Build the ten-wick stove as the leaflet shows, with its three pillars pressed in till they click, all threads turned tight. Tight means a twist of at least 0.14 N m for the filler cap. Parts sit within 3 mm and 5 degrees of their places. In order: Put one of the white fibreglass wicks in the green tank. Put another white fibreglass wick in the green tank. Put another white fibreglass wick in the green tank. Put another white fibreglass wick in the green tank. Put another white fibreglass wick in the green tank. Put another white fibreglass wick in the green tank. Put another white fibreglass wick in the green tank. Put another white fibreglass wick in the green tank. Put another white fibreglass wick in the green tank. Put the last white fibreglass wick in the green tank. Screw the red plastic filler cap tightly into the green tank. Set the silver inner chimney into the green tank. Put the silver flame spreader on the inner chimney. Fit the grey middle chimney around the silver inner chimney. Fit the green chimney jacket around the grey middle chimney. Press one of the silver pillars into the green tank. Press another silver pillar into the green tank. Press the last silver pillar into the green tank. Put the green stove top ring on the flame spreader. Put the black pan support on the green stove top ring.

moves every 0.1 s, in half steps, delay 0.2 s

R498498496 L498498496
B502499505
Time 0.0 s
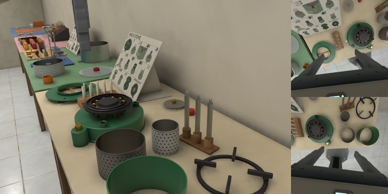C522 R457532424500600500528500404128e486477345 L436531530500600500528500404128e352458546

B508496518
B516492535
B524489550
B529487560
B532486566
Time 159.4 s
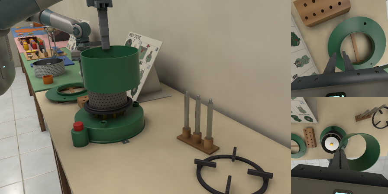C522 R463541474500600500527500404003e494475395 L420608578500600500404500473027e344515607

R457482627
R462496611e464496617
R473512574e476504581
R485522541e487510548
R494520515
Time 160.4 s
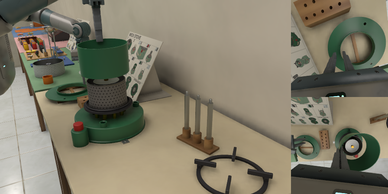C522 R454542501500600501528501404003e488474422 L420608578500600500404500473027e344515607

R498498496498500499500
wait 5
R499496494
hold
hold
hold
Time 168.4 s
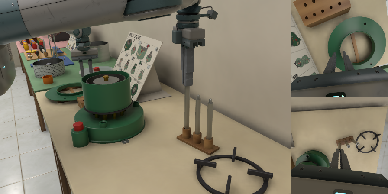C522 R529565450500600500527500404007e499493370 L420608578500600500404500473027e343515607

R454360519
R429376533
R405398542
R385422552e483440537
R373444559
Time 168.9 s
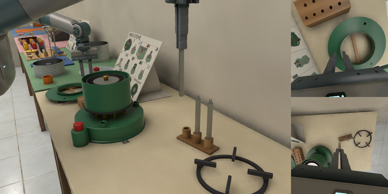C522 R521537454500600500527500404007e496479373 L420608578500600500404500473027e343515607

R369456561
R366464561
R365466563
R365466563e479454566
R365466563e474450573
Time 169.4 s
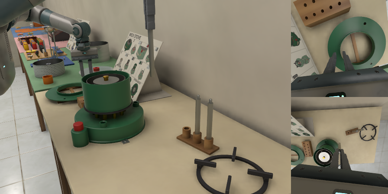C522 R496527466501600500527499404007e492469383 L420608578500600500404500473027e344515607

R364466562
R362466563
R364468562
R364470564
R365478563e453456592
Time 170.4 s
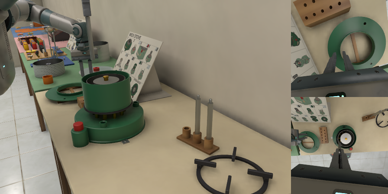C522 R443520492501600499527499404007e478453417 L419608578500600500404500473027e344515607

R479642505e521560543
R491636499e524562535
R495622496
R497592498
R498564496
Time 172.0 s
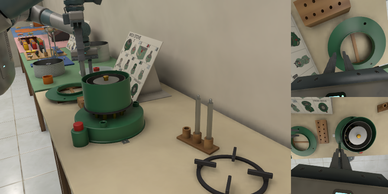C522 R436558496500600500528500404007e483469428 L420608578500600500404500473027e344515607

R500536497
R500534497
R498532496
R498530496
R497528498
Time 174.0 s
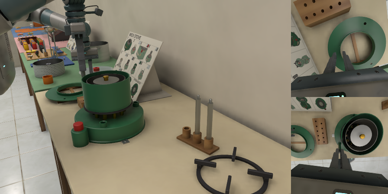C522 R436567496499600500527500404007e484473431 L420608578500600500404500473027e344515607

hold
R498494499500500500517
hold
hold
hold
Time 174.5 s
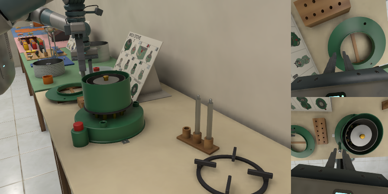C522 R436567496499600500527500404024e484473430 L420607578500600500404500473027e344515607

R500490497
R501472496
R513462489
R534466478
R563482462
R592496446
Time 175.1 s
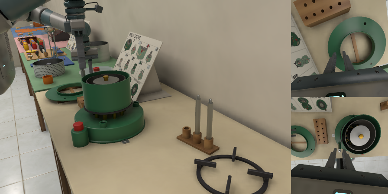C522 R437563495499600500527500404024e485471427 L419608578500600500404500473027e344515607

R613506434500502500505e543518397
R625510427
R629510425
R629510425
R629510425
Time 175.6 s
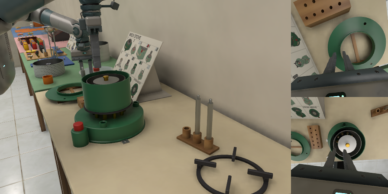C522 R457562484499600500527500404029e493474407 L420607578500600500404500473027e344515607

R630512424e519528395
R630512424e513526401
R630512424
R630510424500500497500
R630510424
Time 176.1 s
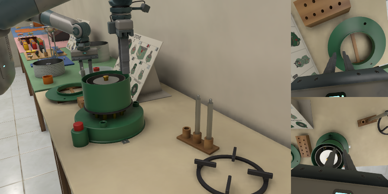C522 R483565470499600500527500404029e497480385 L420608578500600500404500473027e344515607

R630510424
R630512424e502530437
R630512424501500498500e500526448
R631512425
R625510427
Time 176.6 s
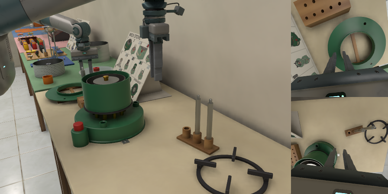C522 R510567455499600500527500404029e497487371 L420607578500600500404500473027e343515607

R613512434
R589516446
R559520464
R533518479
R515514489
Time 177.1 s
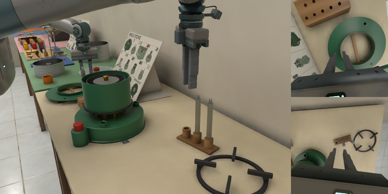C522 R533570442499600501527501404029e498492365 L420608578500600500404500473027e343515607

hold
hold
R500500497
hold
hold
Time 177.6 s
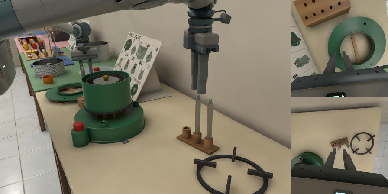C522 R536573441500600500527500404029e498493365 L420608578500600500404500473027e343515607

hold
hold
R498498499
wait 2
R498512499
R498526499
R498534499
R498530499
R498520499
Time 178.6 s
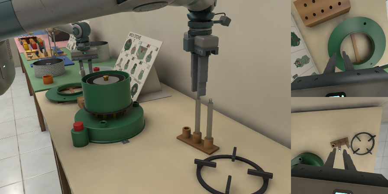C522 R536576441500600500527500404029e498495365 L420608578500600500404500473027e343515607

hold
hold
R498500499500500500470
hold
hold
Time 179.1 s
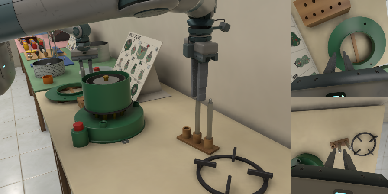C522 R536579441500600500527500404012e499496365 L420608578500600500404500473027e343515607

hold
R498496496
R498478496
R498456496e496476502
R496430499e494460505
R490418500
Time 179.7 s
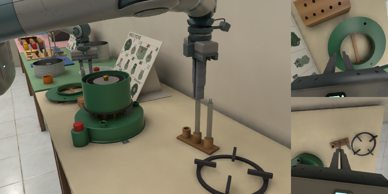C522 R536576441500600500527500404007e498495365 L420608578500600500404500473027e343515607

R465428504
R436450506
R403470511
R378480515
R361482518e490470493
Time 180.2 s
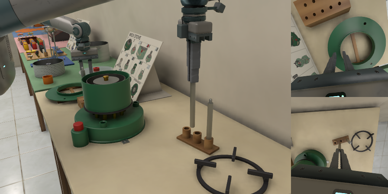C522 R528564443500600500527500404007e496487363 L420608578500600500404500473027e343515607

R355484518e490468500
R353486519e492470507
R353486519e494470515
R353486519e495468524
R353486519e495466534
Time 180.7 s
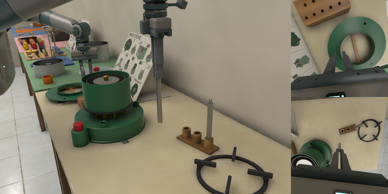C522 R500561447501600500527500404007e494481362 L419608578500600500404500473027e343515607

R353486519e495466544
R355486518e496466554
R364486517e496466556
R381488514e496468556
R409492510
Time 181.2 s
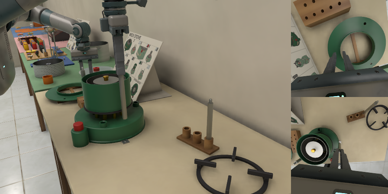C522 R471559451501600500527500404007e493473371 L420608578500600500404500473027e344515607

R436494506 L500498497
R463496503
hold
R491498499
hold
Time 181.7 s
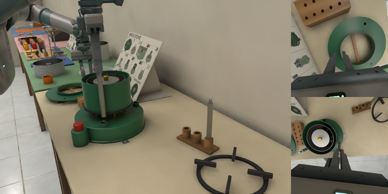C522 R459558453500600500527500404007e492469377 L420608578500600500404500473027e344515607

hold
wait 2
R498510496
R498522496
R498534496
R498538496
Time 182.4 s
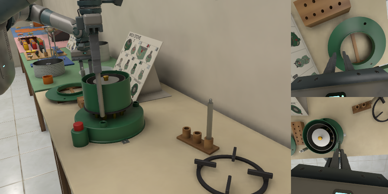C522 R458558453500600500527500404007e493470378 L420608578500600500404500473027e344515607

R498538496
R498534496
R497532498e509520509
R498530499e507520510
R498530499e507520510
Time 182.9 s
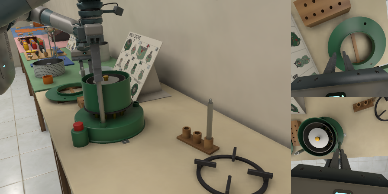C522 R458566452500600500527500404007e495475379 L420608578500600500404500473027e344515607

R500534497e509522509
R501534496e508522506
hold
hold
hold
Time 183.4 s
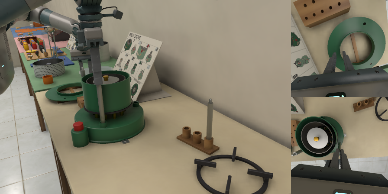C522 R458567453501600500527500404007e495475380 L419607577500600500404500473027e344515607

hold
R500522497
R498510496
R497502498
R497496498
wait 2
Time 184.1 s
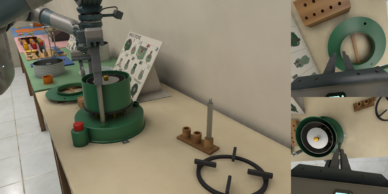C522 R458567453500600500527500404007e495475380 L420608578500600500404500473027e344515607

R497494500
hold
hold
R497496500502500501516
hold
R498496499
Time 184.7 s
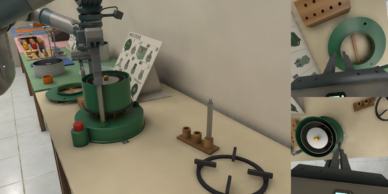C522 R458567453500600500527500404019e495475380 L420607578500600500404500473027e344515607

hold
R501496496
R501480496
R504464495500502500500
R523464492500510500500e489478475
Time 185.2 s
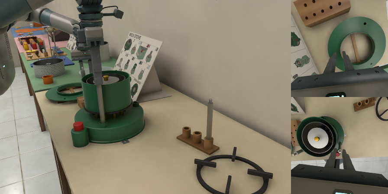C522 R458566453500600500527500404023e495475379 L420608578500600500404500473027e344515607

R548474485500520500500
R584492477500530500500
R611504470500538500506
R630512464500544500500
R639514462498546499500e500528443
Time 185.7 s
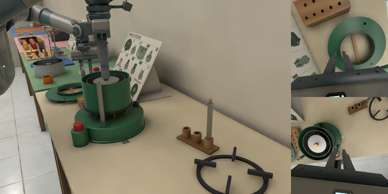C522 R469562450499600500513500401029e493474370 L420608578500600500404500473027e344515607

R641514462498546499500e498524452
R643514463500546497500
R643514463500548497500
R643514463500548497500
R644514462500548497500e505524489
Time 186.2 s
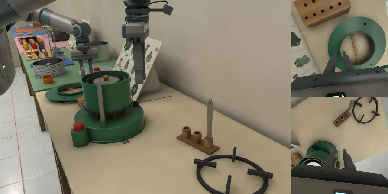C522 R498565443499600500481500402029e493480360 L420608578500600500404500473027e344515607

R643514463500546497500e507522500
R643514463500544497500e509520509
R642514465500538497500
R631514467500528497500
R613516471500520497500
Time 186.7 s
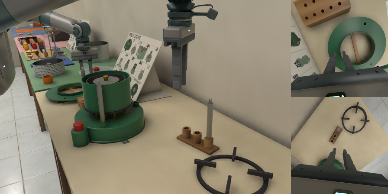C522 R527568436499600500451499413029e494485359 L420608578500600500404500473027e344515607

R580518479
R549520487
R524516495
R510510497
hold
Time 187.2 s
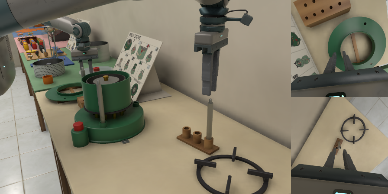C522 R543572432499600500444499417029e497489362 L420608578500600500404500473027e343515607

hold
hold
hold
R500514497
R500528497
R498536496
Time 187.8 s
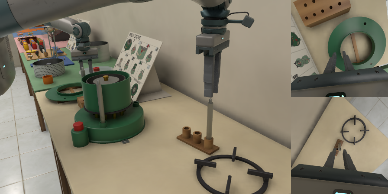C522 R543573432500600500444500417029e497490362 L420608578500600500404500473027e343515607

R498534496501500498500
R498522496
hold
hold
R498500499500500500470
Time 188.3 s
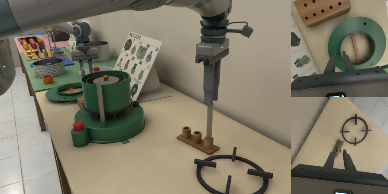C522 R543579432500600500444500417029e497493362 L420608578500600500404500473027e344515607

hold
hold
hold
R500496497
R500480497
R500458497
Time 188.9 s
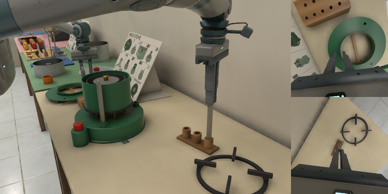C522 R543579432500600500444500417007e497493362 L420608578500600500404500473027e344515607

R497432498
R492420501e490458503
R477428518e494458515
R459450537
R438468561
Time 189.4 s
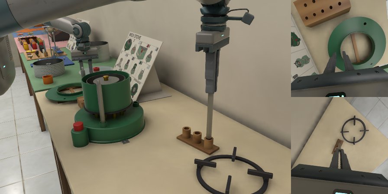C522 R543567433500600500444500417007e496487362 L420608578500600500404500473027e343515607

R420480580
R408484592
R402486597e502476561
R401486599e501474567
R399486597e500474574
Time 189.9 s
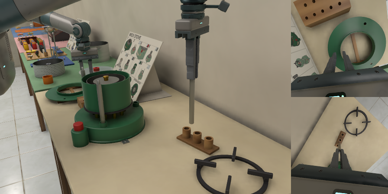C522 R528563449501600499444500417007e496482370 L420608578500600500404500473027e344515607

R399486597e500478579
R399486597e497480582
R402488597e494480590
R401486599e490480592
R401486599e487480597
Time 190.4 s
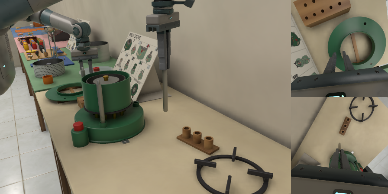C522 R508561469501600500444500417007e496477386 L420608578500600500404500473027e344515607

R401486596
R409488587
R420490576
R440492555
R459494537
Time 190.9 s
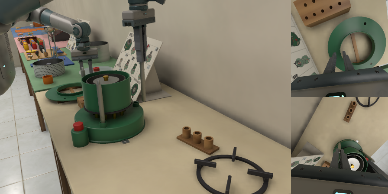C522 R490558488501600499444500417007e492473405 L420608578500600500404500473027e344515607

R476494520
hold
hold
R498498499
R498498499
